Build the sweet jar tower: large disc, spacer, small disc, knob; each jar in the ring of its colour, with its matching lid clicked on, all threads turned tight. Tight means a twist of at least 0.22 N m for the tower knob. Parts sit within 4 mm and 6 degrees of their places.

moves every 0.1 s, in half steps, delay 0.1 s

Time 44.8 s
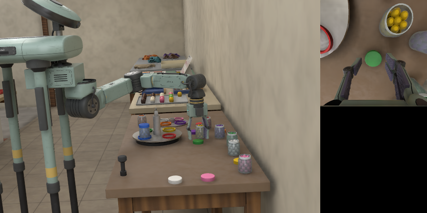C511 R537626693500600500598500520063e465567748

R500518500
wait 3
R500500500500500500460
R500500500500500500460
R500500500500500500460
hold
hold
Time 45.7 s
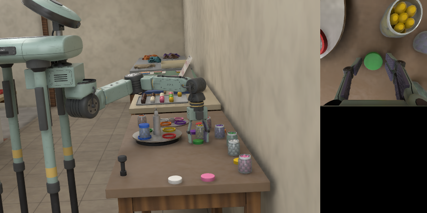C511 R537629694500600500598500520063e465570748

hold
R500500500500500500460
R500500500500500500460
R500500500500500500490
R500500500500500500490
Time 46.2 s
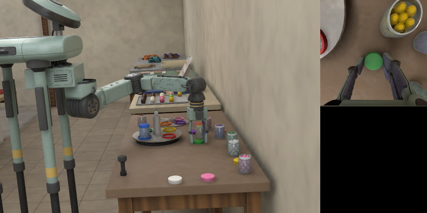C511 R537629694500600500598500520048e465570748

R502490498500500500490
R506470497e505482493
R523450489e518472482
R548434476e540464461
R570432464e558466443
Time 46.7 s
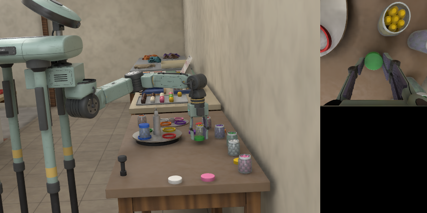C511 R539623693500600500598500520048e467566746

R584440458e568472430
R591446455e571478419
R595452455e570482409
R588462458e560486410
R580472460500498498500e554492411
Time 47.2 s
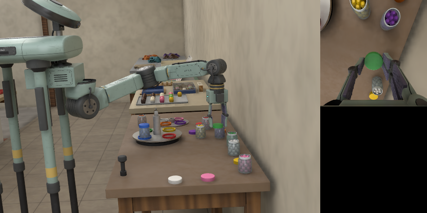C511 R561608682499600500598501520048e484560727

R557490471e537498435
R529510487
R508516499
R502510504
hold
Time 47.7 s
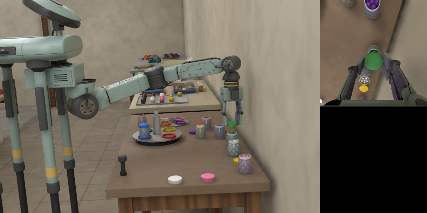C511 R573606676500600500598500521048e492559714

hold
hold
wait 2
R498518500
R496538500
R498548500
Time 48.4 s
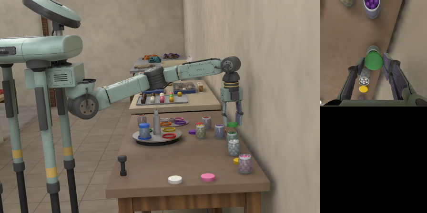C511 R573607676500600500598500521048e492560714

R500542500
R500536500
R500528500
R500520500
R500518500
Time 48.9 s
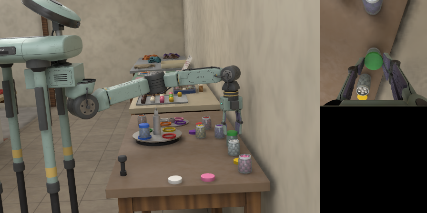C511 R573616676501600500598500521048e492565716

R500502502e500492498
R500484502
R500464500
R500452498
R500470500
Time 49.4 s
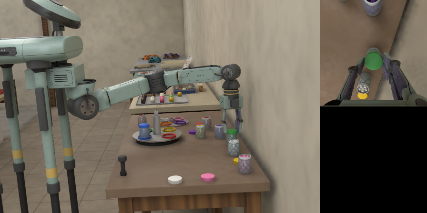C511 R573613676500600500598500521048e492563716

hold
hold
R500498500
hold
hold
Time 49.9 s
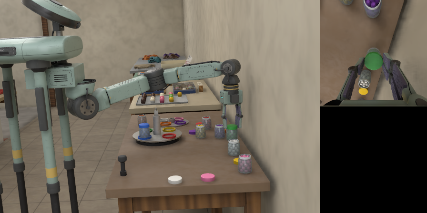C511 R573609676500600500598500521048e492561715

hold
R492492515
R480484535
R463472561e464478555
R451464576
R440460588
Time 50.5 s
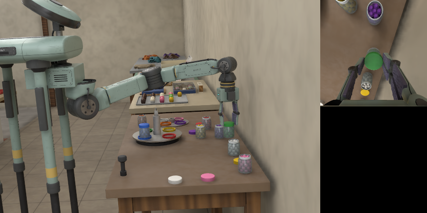C511 R569606683500600500598500521048e488559721

R435464584
R429468585e428484571
R425474579e423482565
R416478576e419488564
R412484573e416494560
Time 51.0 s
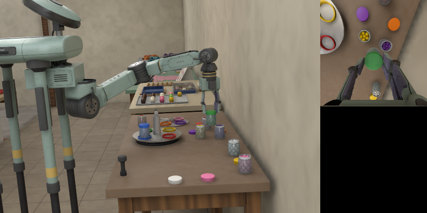C511 R551597705501600500598499521048e470555741

R407486567500502502500e408496557
R404488558e407496549
R397488552e403500546
R396488544e402504540
R392488539e399502532
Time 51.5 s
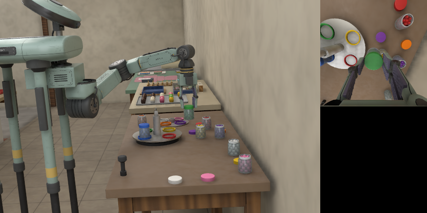C511 R527594721501600500598499520048e445554755

R393488533e392486521
R390490525e382474510
R387492517e384482504
R393506511e394508504
R400522506e402524503
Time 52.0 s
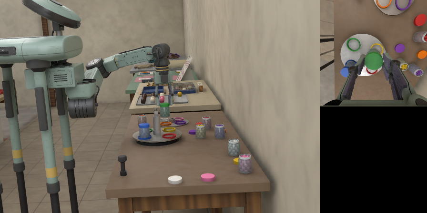C511 R498591729501600500598499520048e415551760

R412544502e414536502
R428554500e421524495
R458546499e446502490
R486530498e475488491
R498514498e493488495
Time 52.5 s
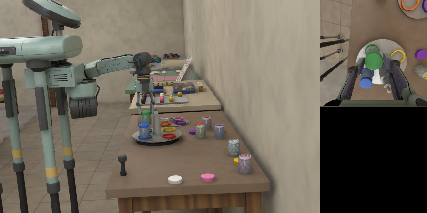C511 R477601730501600500598499520048e393556760

R500504500
hold
hold
hold
R498512502
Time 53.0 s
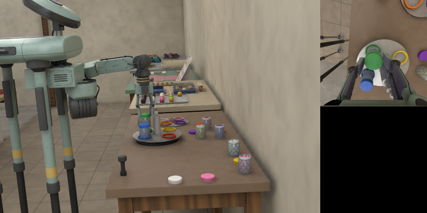C511 R477603730500600500598500520048e393555759

R496526502
R496530500
R498524500
R500514500
hold
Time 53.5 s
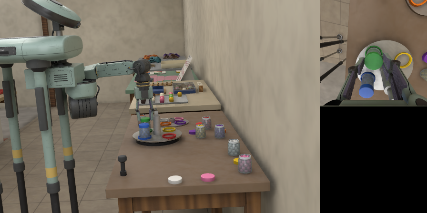C511 R476609730500600500598500520048e392558760

hold
R500502500500500500515
hold
hold
hold
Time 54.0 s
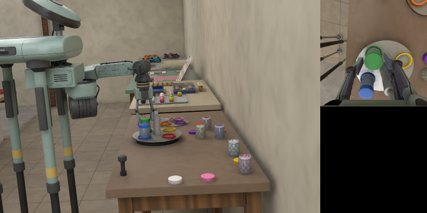C511 R477609730500600500598500520058e392559760

hold
hold
R502490500
R504472502
R520454512500498500500e516472496
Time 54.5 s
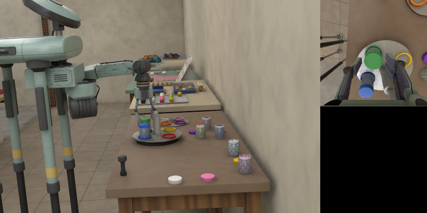C511 R477608730500600500598500520063e392558760

R543444527500496500500e538464498
R569452540500492500500e559472503
R586476550500490500500e575482505
R593498556500488500500e579490505
R597506557502486500500e583498504
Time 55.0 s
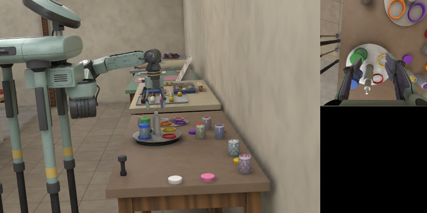C511 R492598739500600499597501526063e404552760

R597508557502486498500e583506502
R598510559502486498500e584508498
R596512559502486498500e586504492
R595510557502486498500e587506488
R597510557502486498500e593510483
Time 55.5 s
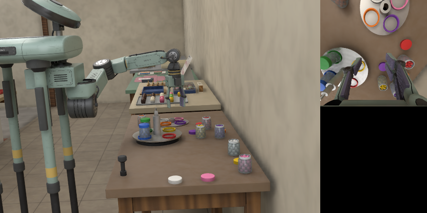C511 R518600754499600499593501538063e426552760

R600510559502486498500e598514476
R595520557504488500500e597518470
R589536554504490500500e595526467
R576558545e581538470
R552582532502498498500e550546484
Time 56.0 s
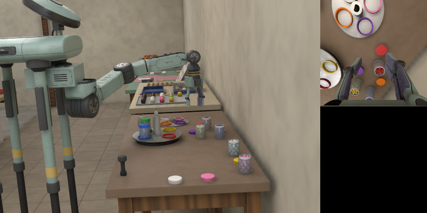C511 R542605769499600499588501548063e453557753

R531588521e524544495
R513574511
R502544504
R498520500
hold
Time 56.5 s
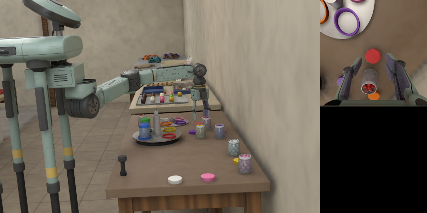C511 R548622772500600500588500548063e460566751

hold
hold
hold
R500518500
R498534500
R498540500
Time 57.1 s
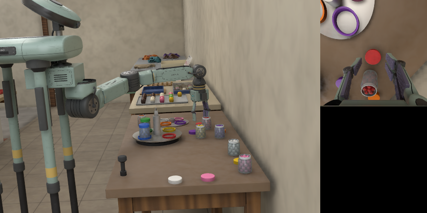C511 R547624772500600500588500548063e460567751

R500530500
R500516500
hold
hold
hold
R500500500500500500460
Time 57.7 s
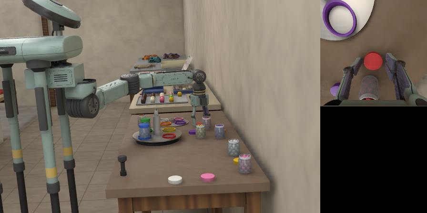C511 R547629772500600500588500548063e459571752

R500500500500500500460
R500500500500500500460
R500500500500500500460
R500500500500500500460
R500500500500500500490
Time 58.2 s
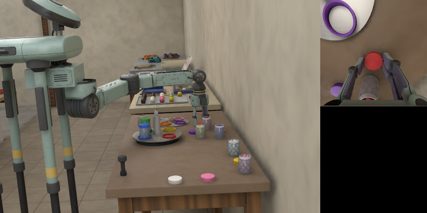C511 R547629772500600500588500548048e459571752

R500500500500500500490
R500500500500500500490
R500492500
R500476500
R500450500
R500422500e505458489
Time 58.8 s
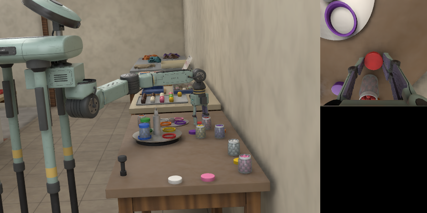C511 R547627773500600500588500548048e459570752

R503406494e510448483
R506402483e514452480
R514418464e518460478
R523446441e520470478
R528482428
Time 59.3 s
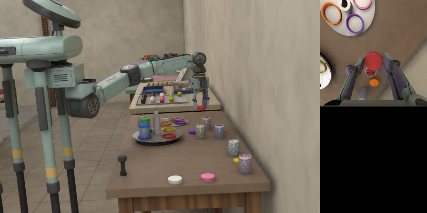C511 R549605769500600500588500548048e462558748

R526510432
R519522454
R509524477
R501516494
R500508500
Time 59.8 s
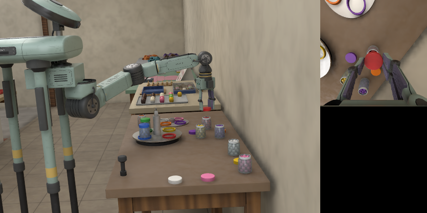C511 R554605755500600500588500548048e465558746

hold
hold
hold
hold
R498518500
R498536500
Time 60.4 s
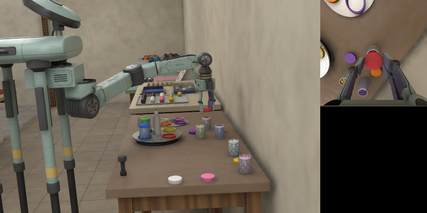C511 R554607755500600500588500548048e465559746

R498546500e493516509
R498542500
R500536500
R500528500
R500520500
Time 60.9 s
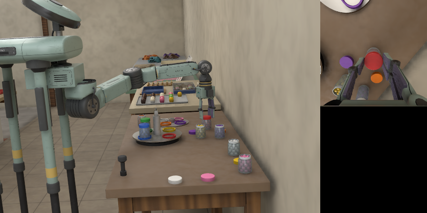C511 R554616755500600500588500548048e464563748

R500516500
R500500500
R500482500
R500464500
R500454498
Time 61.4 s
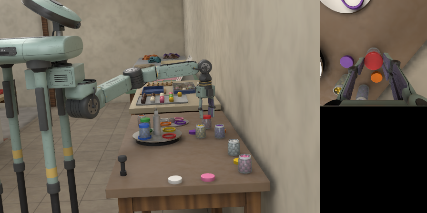C511 R554614755500600500588500548048e464563748

R502470500
R500488500
hold
hold
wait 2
R486498486e485486508
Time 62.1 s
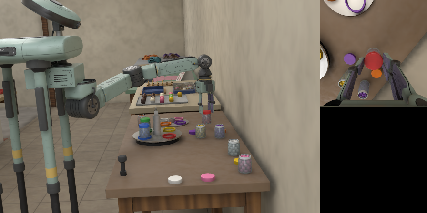C511 R554609755500600500588500548048e464561747

R470494467
R449488446
R435484429
R424484418e435480528
R422482415e442478521
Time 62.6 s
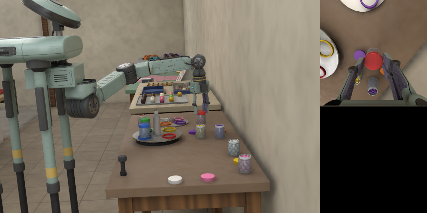C511 R544607744501600501588499548048e454557752

R421484413498498502500e447474514
R421488413
R422490415
R422492417e462484506
R421496413e466482504
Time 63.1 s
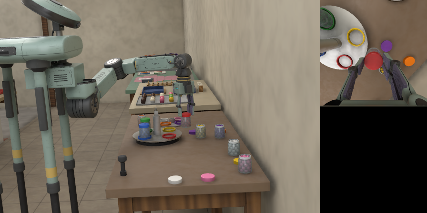C511 R524604722501600501587499549048e440551756

R424500416e474484501
R435512429e482492502
R451522445e488500503
R472526469e498508502
R491526489e502508502
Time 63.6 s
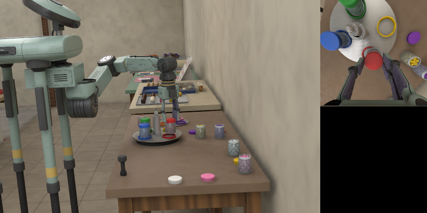C511 R506606703500600501587499549048e433548757

R500516498e502510504
Re502504502
hold
hold
R502504500500500500515
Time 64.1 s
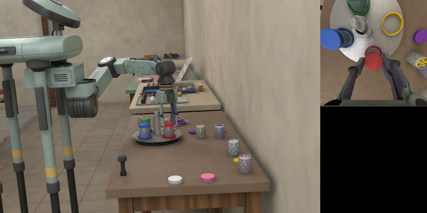C511 R504609701500600500587500549048e434549757

hold
hold
hold
hold
hold
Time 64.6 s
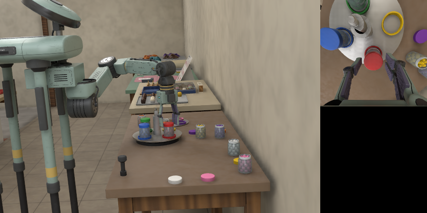C511 R505610701500600500587500549063e434550757

R500496500
R502480498
R507462493
R523448471e541502489
R542448449e572502477
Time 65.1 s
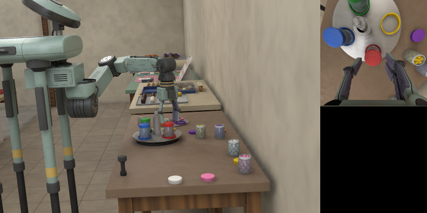C511 R506604700500600500587500549063e434548757

R560470427e592490461
R569498417e599486450
R570514413e598494444
R572518413e594500441
R574518411e591502433
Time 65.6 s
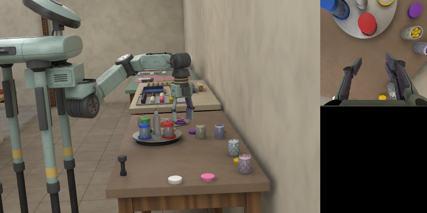C511 R522601680499600500587500549063e457547746

R572520411e586506429
R572520413e580510426
R574520411e577514420
R574520411e573516415
R574520411e566518412
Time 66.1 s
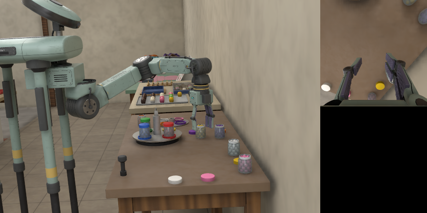C511 R541605657499600500587501549063e480549727

R572520413e560520408
R574522411e555524401
R572524413e548526396
R573526415e542530390
R571536417e533534389
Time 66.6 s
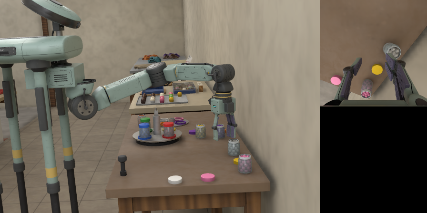C511 R560611634499600500587501549063e496554701

R562548426
R541554453
R520548480
R508528497
hold
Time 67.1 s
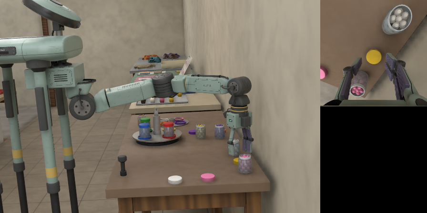C511 R571622621499600500587500549063e502564679

hold
hold
R502518500500502500500
R502532500
R502538500
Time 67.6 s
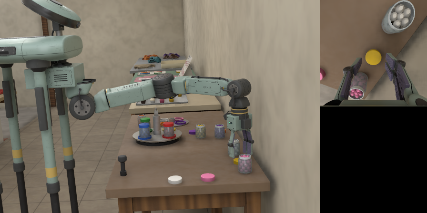C511 R571624621500600500588500548063e502565680

R502530500
R500518500
hold
hold
hold
R500500500500500500460
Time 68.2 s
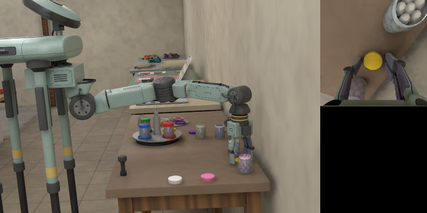C511 R572630621500600500588500548063e503568680

R500500500500500500460
R500500500500500500460
R500500500500500500460
R500500500500500500460
R500500500500500500490
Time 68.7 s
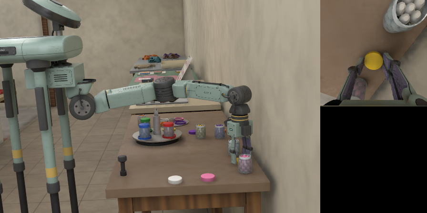C511 R572630621500600500588500548048e503568680

R500488500500500500490e496486500
R498470504500500500490
R494444515
R490420533
R483416558
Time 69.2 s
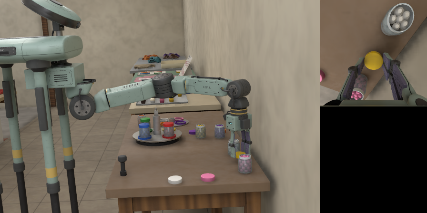C511 R571621623500600500588500548048e502564681

R476432583e477454579
R471456598e471464594
R470474604e463476599
R468486608e461484597
R467490615e453486598
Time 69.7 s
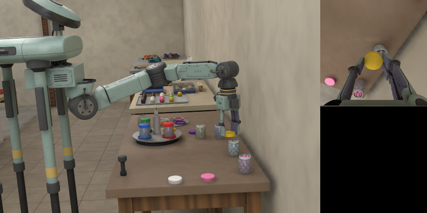C511 R564608646501600500588499548048e496554702

R467492613e452492590
R466492609e449494582
R467492611e445494579
R467490611e442494573
R469490610e439494568
